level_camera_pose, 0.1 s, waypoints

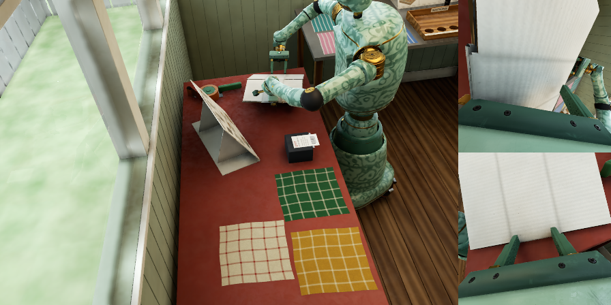R 143 1333 2006, -13 57 -81, -99 -1 15, 64. L 98 1241 1673, 11 72 68, 10 -69 72, 110. Base. Camera 1353, -8 70 71, 99 11 0
R536833751487557419401499515064 L524810668511572568510431572110 B500500500

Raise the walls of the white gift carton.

R536834751487557419401499516064 L524809668510572568510431572110
